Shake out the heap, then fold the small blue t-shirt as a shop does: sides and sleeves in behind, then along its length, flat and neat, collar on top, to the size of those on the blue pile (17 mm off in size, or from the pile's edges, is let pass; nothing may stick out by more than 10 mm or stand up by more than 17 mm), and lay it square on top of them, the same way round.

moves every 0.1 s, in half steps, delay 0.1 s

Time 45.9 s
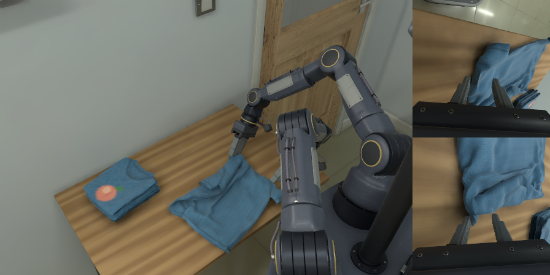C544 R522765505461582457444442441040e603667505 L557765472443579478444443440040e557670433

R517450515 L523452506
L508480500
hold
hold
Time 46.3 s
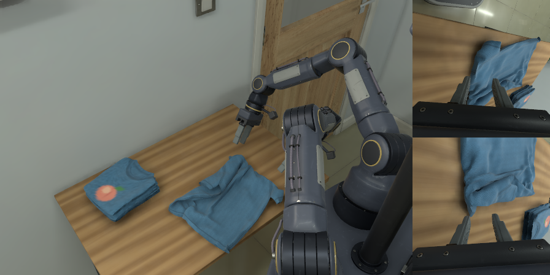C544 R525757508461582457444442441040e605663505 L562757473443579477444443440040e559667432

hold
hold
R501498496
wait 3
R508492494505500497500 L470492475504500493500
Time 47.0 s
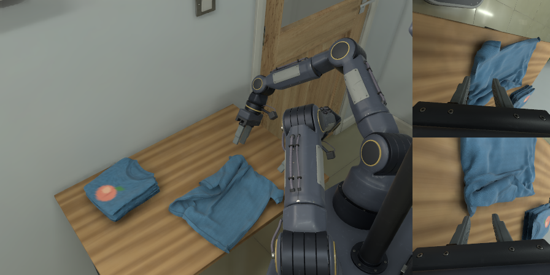C544 R525757508461581457444442441040e605663505 L561757473443579477444443440040e559667432

R515486492508500494500 L440484454510500486500e415426483
R518482488508500492500 L424478444513498483500
R517482490508500492500 L428480445513498483500
R519482491508500492500 L430478445511498484500
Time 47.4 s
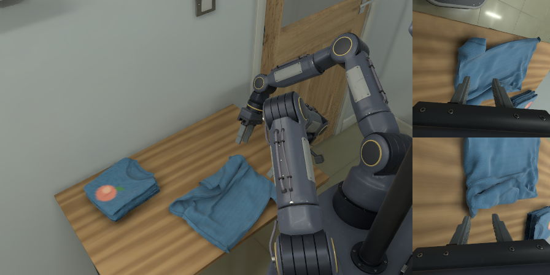C544 R528754506465586462441448438040e606656503 L548754464452586484439454436040e541651427

R519482491510500492500 L428478445511498484500
R517484490510500492500 L428478445512498485500e414446443
R517484490509500490500 L426478444513498483500
R517484490509500490500 L429478447511498482500
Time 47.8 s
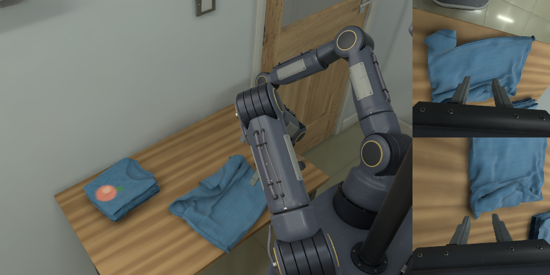C544 R532751505470590468438456435040e606649499 L533750453463593491435467432040e523638415

R519482493508500492500 L427478447511498484500
R519482491508500492500 L428478445511498484500
R517484484508500492500 L429480449511498484500
R508490455508500492500 L418490465508498486500
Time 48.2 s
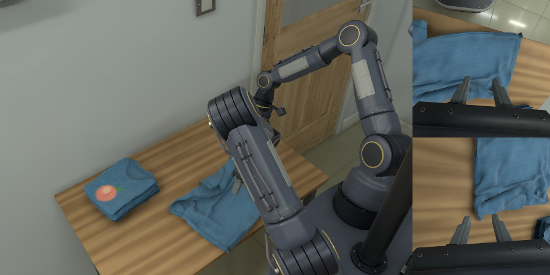C544 R535748504475593473436463432040e606644496 L519746443473596497433479429040e512631402

R502496424508500494500 L408498481504498487500
R497498406506500493500 L405504492501500488500
R497498404506500493500 L404504494499500487500
R498498402508500492500 L403504492500498485500e436532453
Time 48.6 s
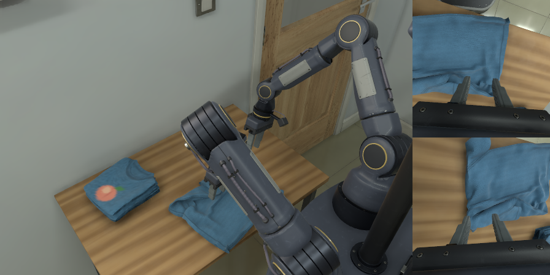C544 R536748488480595478434470431040e602636490 L500746440483599500432488428040e499630389

R497498404508500494500 L405504492502498486500e440534454
R497498404506500493500 L405504492501500488500e447536460
R497498404506500493500 L406502495501500488500
R498498402506498493500 L407502493499498487500
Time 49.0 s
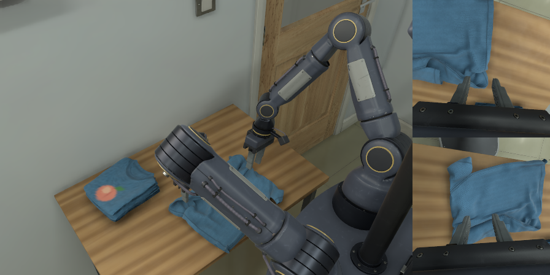C544 R535748466485598484433478429040e590627477 L478747439494600500431496427040e485639378

R495498403508498494500 L412504495501498488500
R482502408508500494500 L446506502
R464504411506500493500 L483506510501500498500
R457506416506500493500 L503504518
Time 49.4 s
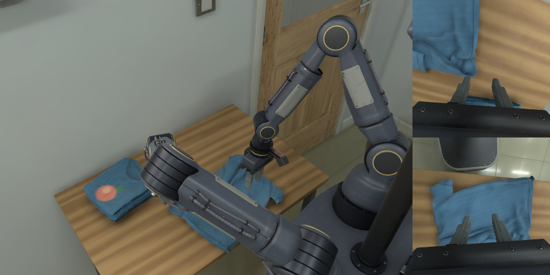C544 R531748447490599489432485428040e577624463 L465748439501600500432501427040e479645376

R455506415506500493500 L507506519
R453506414506500493500e440514432 L506506516
R453506414508500494500e444518433 L506506516
R454506417507500496500e450518432 L504504516
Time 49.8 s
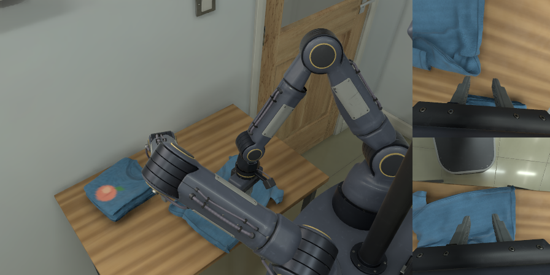C544 R520750429495600494432492428040e564626448 L466750443500600500432500427040e480647379

R455504415505500495500 L504504516
R457506416506500493500 L506506516
R459506422506500493500 L506506516
R474502449
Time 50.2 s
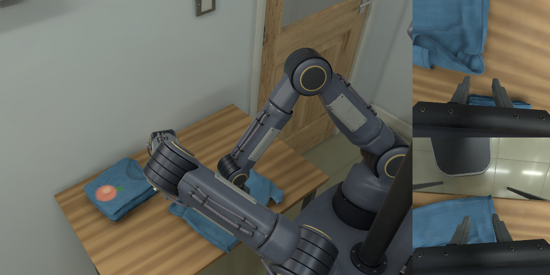C544 R512751413499600498431498427040e557629436 L467751446500600500432500427040e480649381

L503498503
hold
hold
R502500501
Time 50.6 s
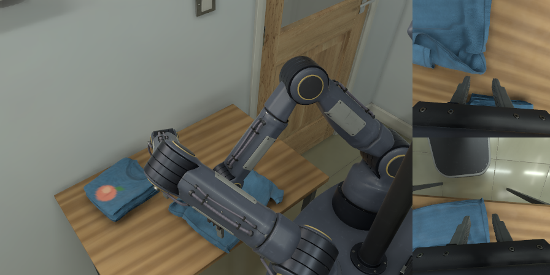C544 R509751409500600499431499427040e554631431 L467751447500600500432500427040e480649383

hold
L504498501
R503500503
hold
hold
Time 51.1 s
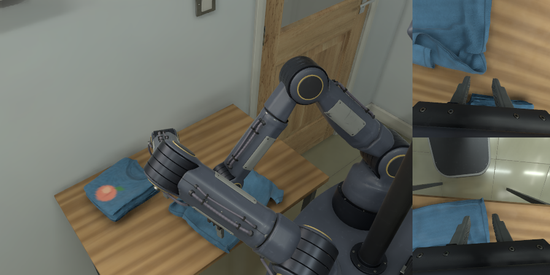C544 R509751410500600499431499427040e554632431 L467751447500600500432500427040e480649383

hold
R500526500502500501496 L499526502
R499554498 L495554503
R499570498 L491568504
R499568498 L491566504
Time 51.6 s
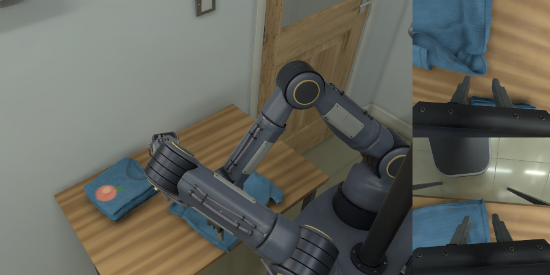C544 R509759409500600500431500427040e549637429 L466759447500600500432500427040e478655386

R499568498 L493566502e487552517
R499562498 L495560503e488552515
R500546500 L497544503
R502524501 L499524502
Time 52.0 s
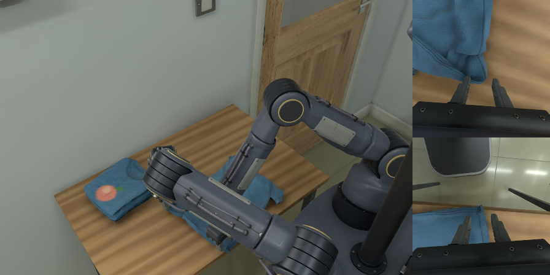C544 R508773409500600500431500427036e543647426 L464772448501600500432500427040e476664389

R502514501 L502514499
R502514501 L502514499
R502516501 L502516499
R504514501 L502514501
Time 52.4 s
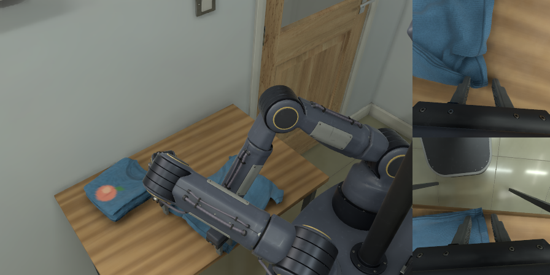C544 R508776409500600500431500427036e542649426 L464776448500600500432500427040e476666390

R502508501 L502508501
hold
hold
hold
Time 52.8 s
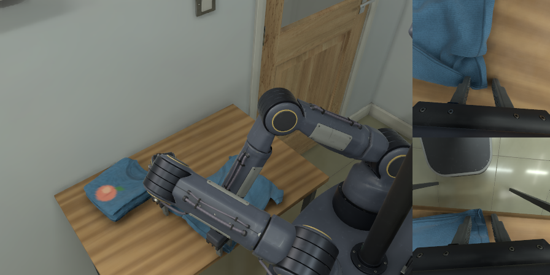C544 R508777409500600500431500427036e541650426 L464777448501600501432501427040e476667390

R502504499498500501497 L502504499499500502497
R502502499 L502502499
hold
L502502499498500501497
R502502499500500500497
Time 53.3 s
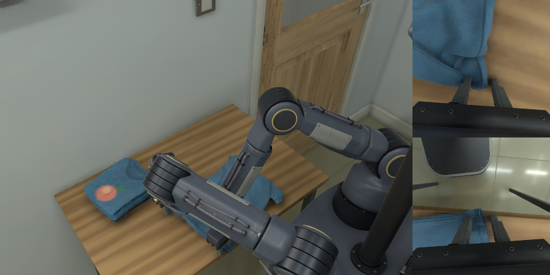C544 R508777409500600500431500427033e541650426 L464777448500600501432501427035e476667390

L502502499498500499497
R502502499499500502497
L501502498499500502497
R502502499498500501497
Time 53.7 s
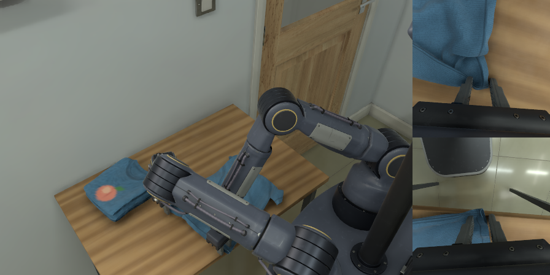C544 R508777409500600500431500427028e542649425 L464777448501600501432501427029e476667390

L501502496499500502497
R502502499500500500497
L501502496498500499497
R501502498499500502497
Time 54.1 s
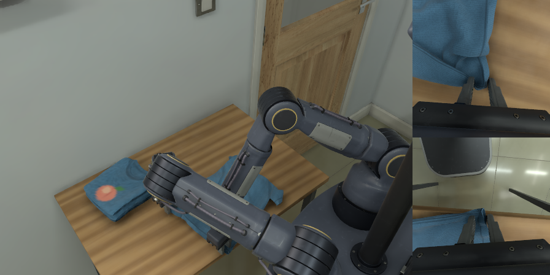C544 R508777409500600500431500427022e541649426 L464777448500600501432501427023e476667390

L502502499498500499497
R502502499498500499497
L502502499499500502497
R502502499499500502497
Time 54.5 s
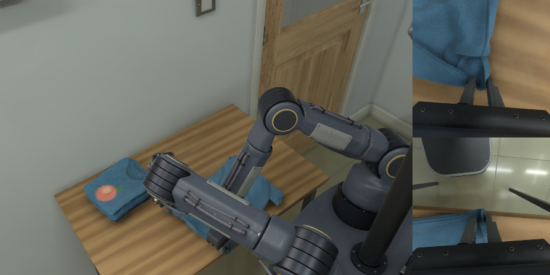C544 R508777409500600500431500427017e541649426 L464777448501600500432501427020e476667390

L501502496499502502497
R501502498500500500497
L502502499498500499497
R502502499500500500497 L502502499
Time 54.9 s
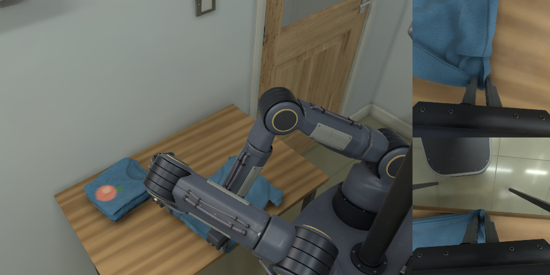C544 R508777409500600500431500427011e541650426 L464777448500600501431501427012e476667390

L502502499500500500497
R502502501499500502497
L502502499499500502497
hold
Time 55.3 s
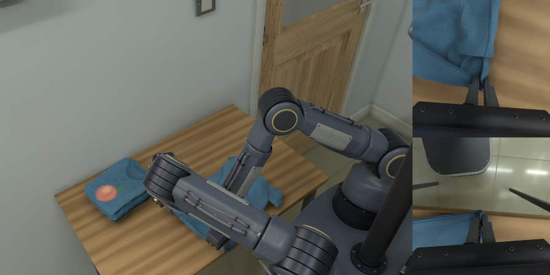C544 R508777409500600500431500427004e542649426 L464777448501600501432501427004e476667390

hold
hold
L503502497498500499497
hold
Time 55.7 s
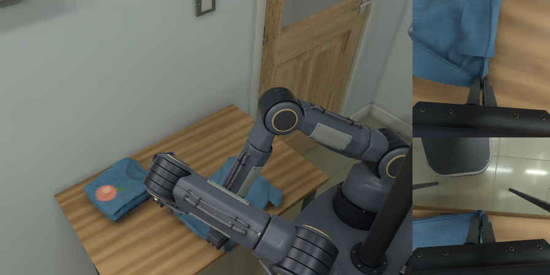C544 R508777409500600500431500427004e542649426 L464777448500600501432500427003e476667390

hold
L502502499500500500504
hold
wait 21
R504484501503500497500 L503484505503500497500
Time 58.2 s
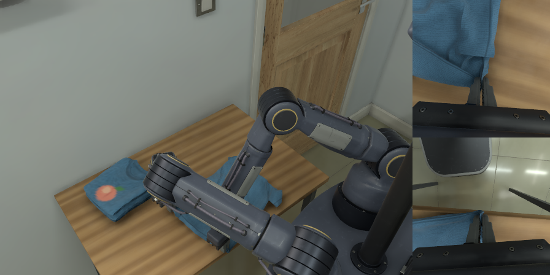C544 R508777409500600500431500427004e542649426 L464777448500600501432501427004e476667390

R505464504506500493500 L503464511506500493500
R505452504508498492500 L502452515508500492500
R507448504511498491500 L504448516510500492500
R507450504511500491500 L504452516510500492500
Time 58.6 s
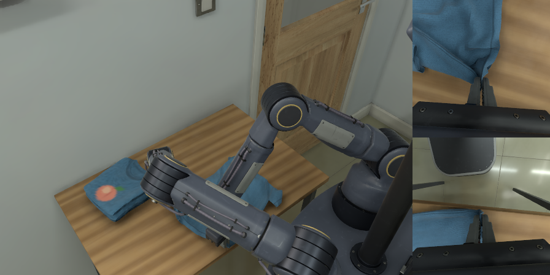C544 R509769410505600505432508427004e544644424 L464769451506600506432508427004e475664386

R506448508511502491500 L503448518511500491500
R516440519510500492500 L512438526511500491500
R525426530512498493500e533454509 L519424536513500491500e501480482
R532420534515498492500e537452508 L526420542515498492500e502478484
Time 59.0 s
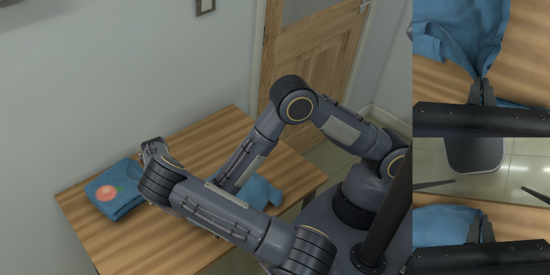C544 R512756414511599513433517428004e550636424 L466756456512598514433519428004e475659382

R532420534517500492500 L524420540517498492500e504476487
R530420535517500492500 L524420540516498494500e507474489
R532418536515498492500 L526418542515498492500e507480491
R530420535515498492500 L526418542515500492500
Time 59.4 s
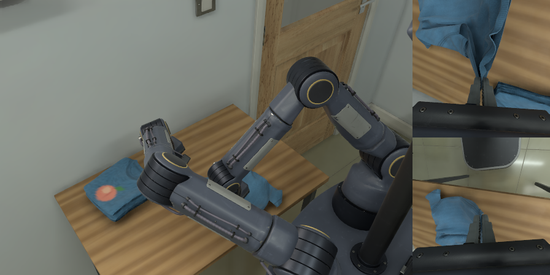C544 R518739421516596524435529430004e560626424 L471739465517595525435530430004e476653379

R530420535517498490500 L524418542515500492500
R532418536517500490500 L524416542517498492500
R528424533515500492500 L523424537514498494500
R519450522 L514450525509500496500
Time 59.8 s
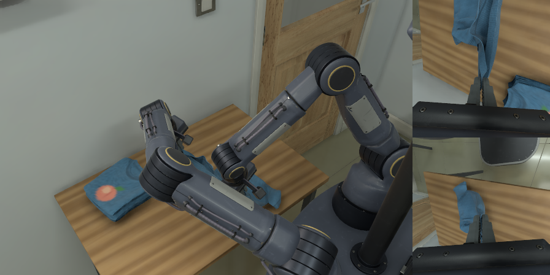C544 R524722428522591535437540433004e569618425 L475722473522591536438541433004e478649378

R508482508 L508482508
hold
hold
hold
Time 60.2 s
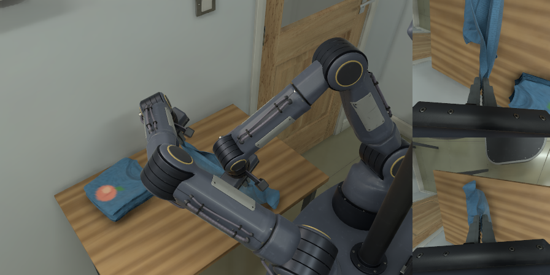C544 R524720429522591536437541434004e570618425 L476720475523590537438542434004e479649379

hold
L502500501
hold
hold
hold
L502498499
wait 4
R513466512504498501500 L515464512504498501500
